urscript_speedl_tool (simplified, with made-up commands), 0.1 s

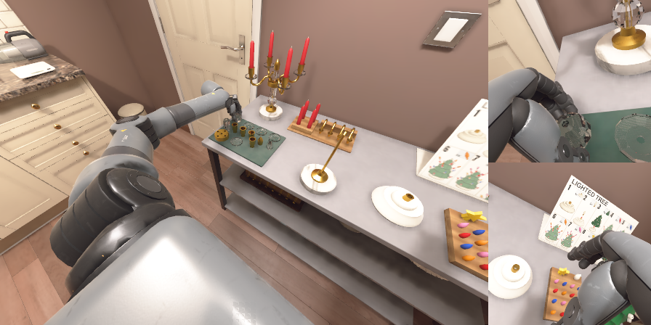R 473 211 114, 0 100 1, 80 0 60, 96, tips 17 -13 122, 29 106 123, 6 107 125, -18 107 121. L -36 502 734, 28 96 -5, -23 1 -97, 43, tips 16 -15 123, 26 -73 124, 6 -75 124, -13 -40 61. Base. Head 38 50. Camera 540, 0 77 64, 100 0 0

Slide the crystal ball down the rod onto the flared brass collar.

right: speedl(in_tool([0.000, 0.000, 0.000, 0.00, 0.00, 0.00]), a=5)
right: rq_move(0)
right: set_thumb([0.000, 0.000, 0.000])
right: set_index([0.000, 0.000, 0.000])
right: set_middle([0.000, 0.000, 0.000])
right: set_ring([0.000, 0.000, 0.000])
left: speedl(in_tool([0.001, 0.001, -0.019, 0.00, 0.00, 0.00]), a=5)
left: rq_move(180)
left: set_thumb([0.000, 0.000, 0.000])
left: set_index([0.000, 0.000, 0.000])
left: set_middle([0.000, 0.000, 0.000])
left: set_ring([0.000, -0.005, -0.013])
set_base([0.000, 0.000, 0.00])
set_head([0.00, 0.00])
